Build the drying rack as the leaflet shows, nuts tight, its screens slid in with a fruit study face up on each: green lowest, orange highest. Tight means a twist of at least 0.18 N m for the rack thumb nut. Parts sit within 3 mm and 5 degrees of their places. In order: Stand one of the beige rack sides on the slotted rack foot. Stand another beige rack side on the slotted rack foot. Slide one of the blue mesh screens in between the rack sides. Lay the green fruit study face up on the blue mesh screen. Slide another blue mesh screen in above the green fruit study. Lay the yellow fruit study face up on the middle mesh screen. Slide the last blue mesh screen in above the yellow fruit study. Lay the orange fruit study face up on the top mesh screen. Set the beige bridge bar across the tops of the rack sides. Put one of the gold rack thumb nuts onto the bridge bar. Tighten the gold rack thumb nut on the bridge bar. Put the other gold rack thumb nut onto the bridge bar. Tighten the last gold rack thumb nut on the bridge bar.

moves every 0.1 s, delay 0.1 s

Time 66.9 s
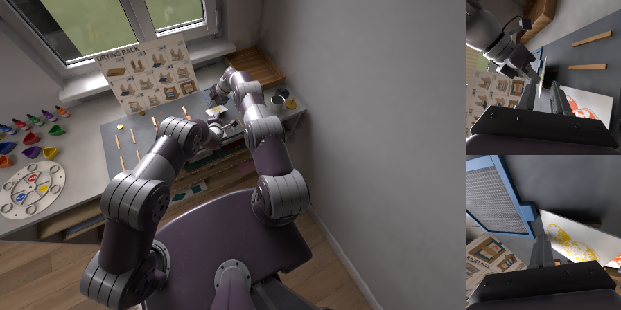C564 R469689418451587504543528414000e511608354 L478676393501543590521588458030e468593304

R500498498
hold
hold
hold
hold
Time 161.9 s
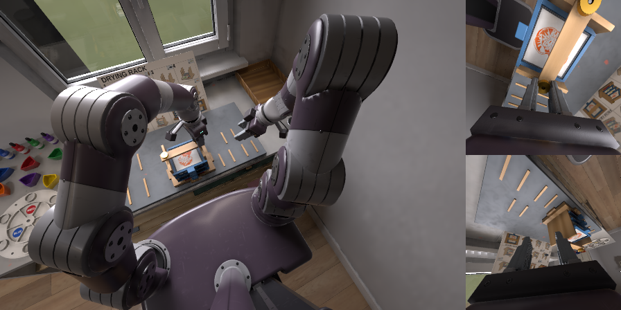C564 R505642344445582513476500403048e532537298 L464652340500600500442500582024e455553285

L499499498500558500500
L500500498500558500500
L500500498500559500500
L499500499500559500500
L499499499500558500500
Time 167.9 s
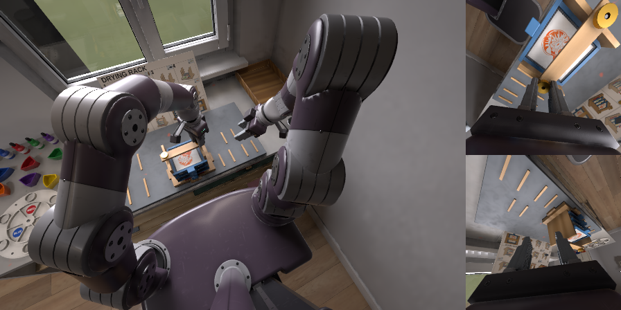C564 R505642344445582513476500403048e532537298 L464652340500600500426500568024e455553285

L500499499500558500500
L500499499500559500500
L499499499500559500500
L499500499500559500500
L499500499500558500500
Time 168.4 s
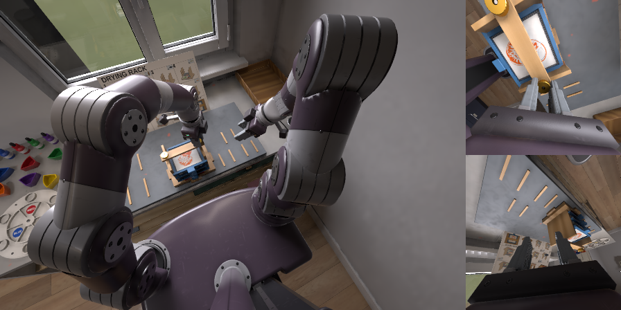C564 R505642344445582513476500403048e532537298 L464652340500600500526500597024e455553285

L499500499500559500500
L499500499500558500500
L499500499500556500500
L499500499500537500500
L499500499500514500500
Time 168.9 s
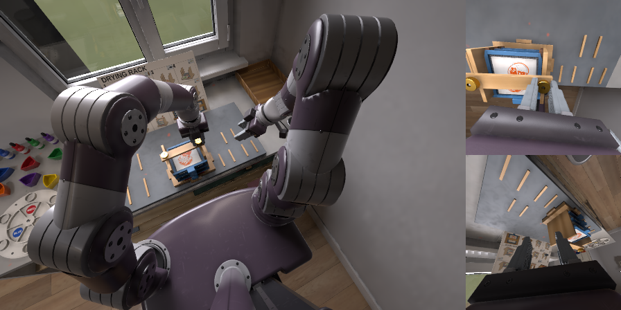C564 R505642344445582513476500403048e532537298 L464652340501600500597499524024e455553285

hold
hold
L500500499500500500512
hold
hold
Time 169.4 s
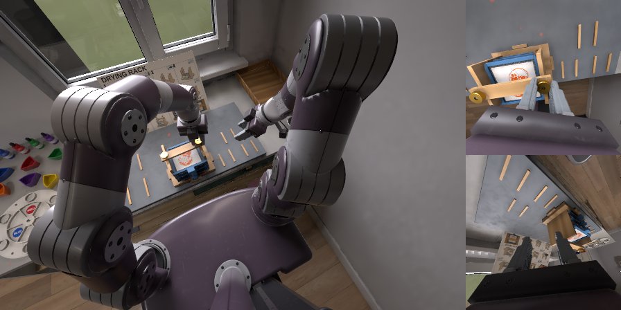C564 R505642344445582513476500403048e532537298 L464652340501600500599499511036e455553285

hold
L499498498500489500500
L499498498500467500500
L500499498500449500500
L500499498499442500500
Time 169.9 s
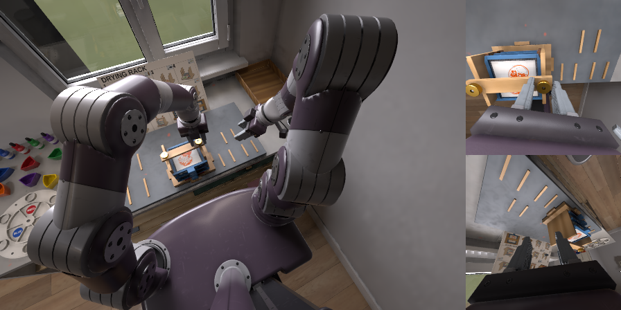C564 R505642344445582513476500403048e532537298 L464652339501600500595499533036e455553285

L500499499499441500500
L500499499499441501500
L500499498500441501500
L500499498500442500500
L500498498500442500500
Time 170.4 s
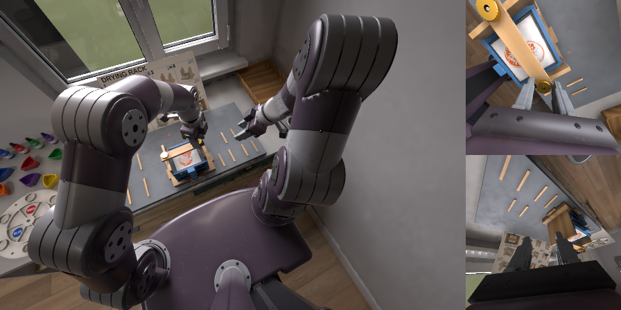C564 R505642344445582513476500403048e532537298 L464652339500600500515500599036e455553285

L500498498499442500500
L500499499499442500500
L499499499500441500500
L499499499500441500500
L500499498500442500500
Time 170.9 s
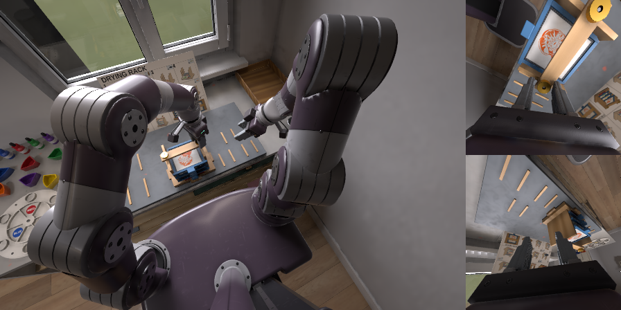C564 R505642344445582513476500403048e532537298 L464652339500600500419500559036e455552285

L500499499499442500500
L500499499499442500500
L499500499500441500500
L499500498500441500500
L499499498500442500500
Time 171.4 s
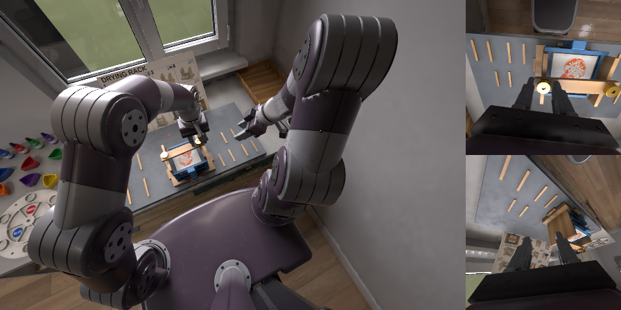C564 R505642344445582513476500403048e532537298 L464652339500600500410500456036e455552285

L500499499500442500500
L500499499500441500500
L500499499500441500500
L499499499500442500500
L499499499500442500500
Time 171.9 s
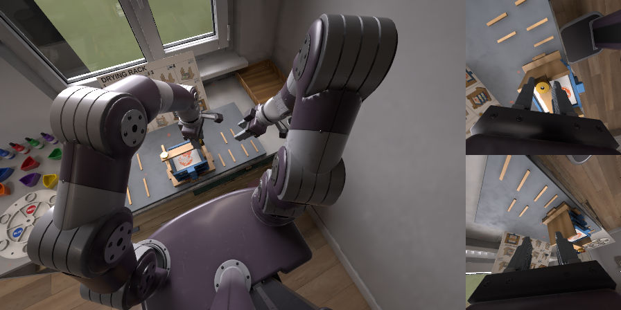C564 R505642344445582513476500403048e532537298 L464652339500600500498500400036e455552285

L500499499500452500500
L500499499500475500500
L500499499500493500464
hold
hold
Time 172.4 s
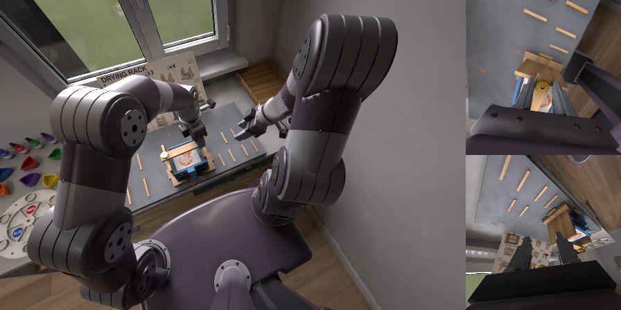C564 R505642344445582513476500403048e532537298 L464652339500600500560500420025e455552285

hold
L500499498500512500500
L500499498501534500500
L500500498501551500500
L500500498501558500500
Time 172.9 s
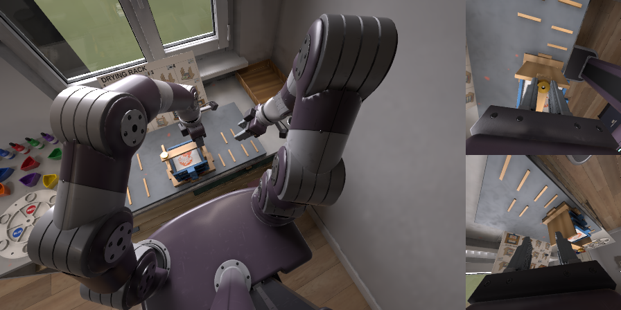C564 R505642344445582513476500403048e532537298 L464652339500600500540500408024e455552285

L500500498500559500500
L500500498500559500500
L500500498500559499500
L500500498500558499500
L500500498500559499500
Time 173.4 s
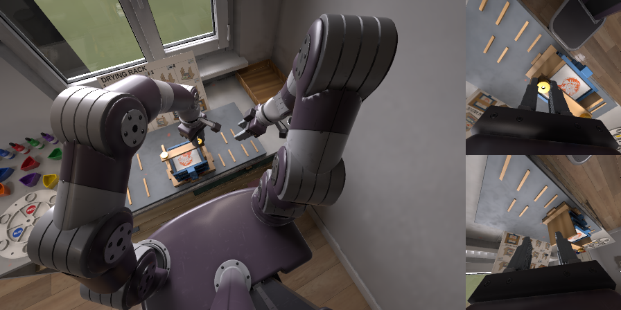C564 R505642344445582513476500403048e532537298 L464652339500600500438500422024e455552285

L500500498500558500500
L500500498500558500500
L500500498500558499500
L500500498500559499500
L500500498500559500500
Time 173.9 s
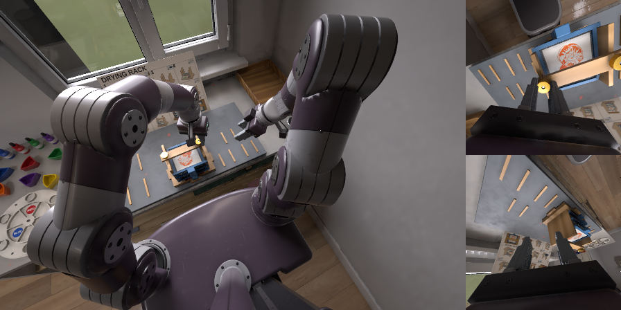C564 R505642344445582513476500403048e532537298 L464652339500600500402500519024e455552285

L500500498500559500500
L500500498500558499500
L500500498500558499500
L500500498500559500500
L500500498500559500500
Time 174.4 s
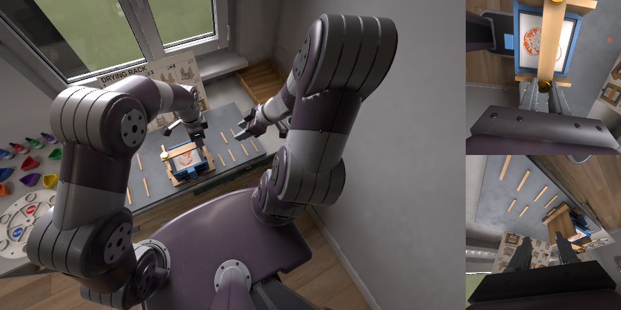C564 R505642344445582513476500403048e532537298 L464652339500600500461500592024e455552285

L499500498500559500500
L500499498500483500500
hold
hold
hold
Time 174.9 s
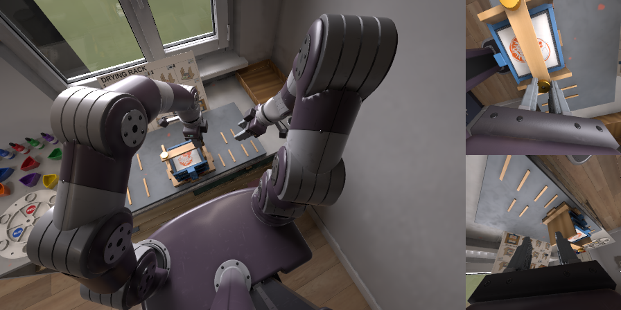C564 R505642344445582513476500403048e532537298 L465652339500600500501500600024e455552284

hold
L500499498500502500500
L500499498500504500500
L499499498500506500500
L499499498500506500500
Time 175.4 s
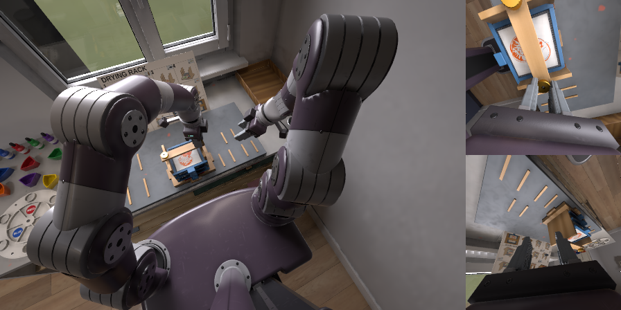C564 R505642344445582513476500403048e532537298 L465652339500600500503500600024e455552284

L500499498500505500500
hold
hold
hold
L500499499500501500516
hold
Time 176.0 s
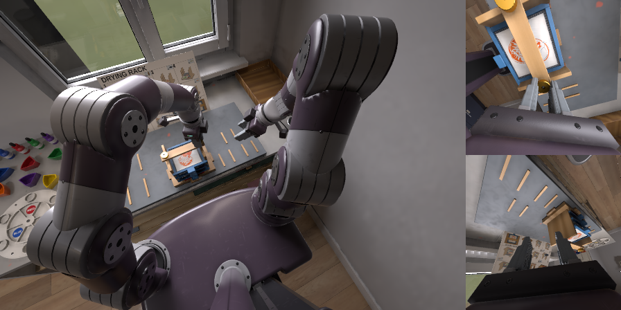C564 R505642344445582513476500403048e532537298 L465652339500600500507500600024e455552284

hold
L499499499
L499492499
L499479499
L490474491500500500504
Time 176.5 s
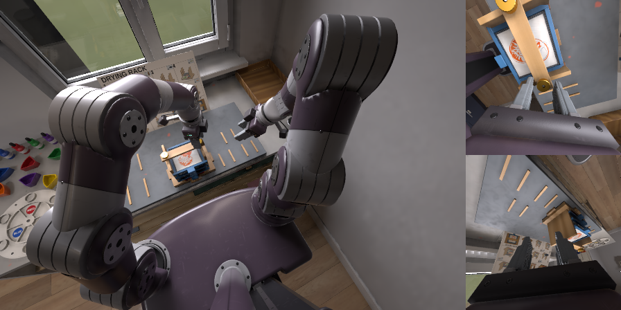C564 R505642344445582513476500403048e532537298 L464650339500600500508500600040e455552284

L474480479
L462488470500500500504
L458490467
L457490467499500500504
L458490467
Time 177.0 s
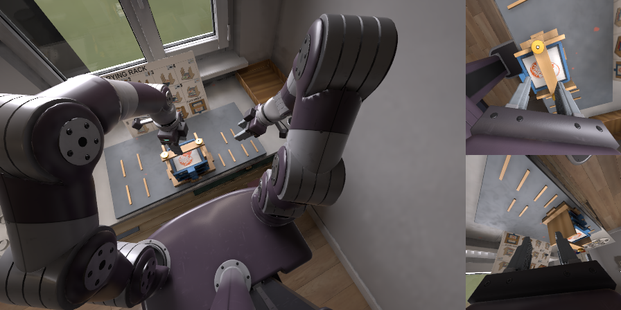C564 R505642344445582513476500403048e532537298 L451642329500600501508499600048e448543272

L458491468500500501504
L457491467
L457490467499500501504
Re500500499 L458490467e491489479
L467493474e494491484
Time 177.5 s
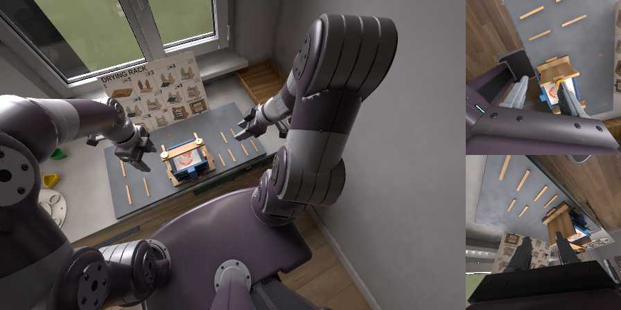C564 R505642344445582513476500403048e533537298 L427636309501600501508499600060e441537257

L484497487e497496493
L496499496e499500498
Le500500500
hold
hold
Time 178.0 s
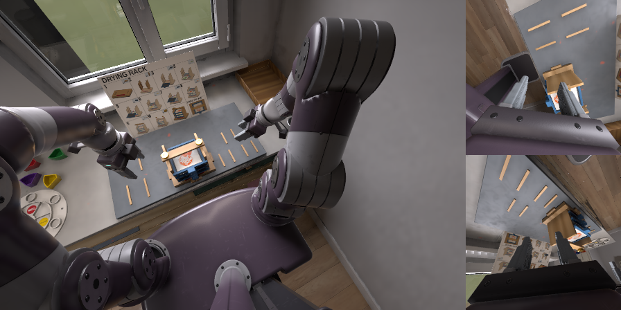C564 R505643344445582513476500403048e532538298 L421635304500600500508500600060e440536253

hold
hold
hold
hold
hold
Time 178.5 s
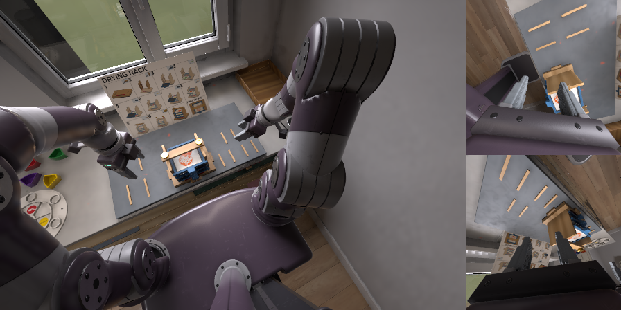C564 R505643344445582514476500403048e532538298 L421635304500600500508500600060e440536253

hold
hold
hold
hold
hold
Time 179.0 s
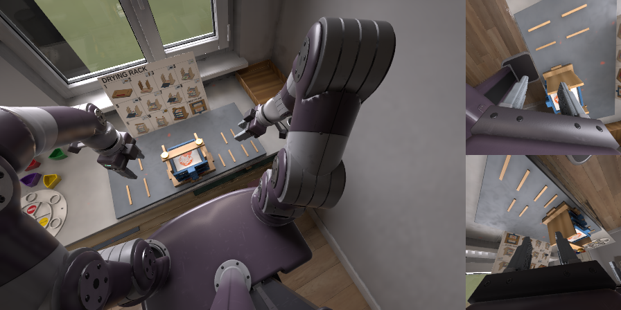C564 R505643344445582514476500403048e532538298 L421635304500600500508500600060e440536253

done
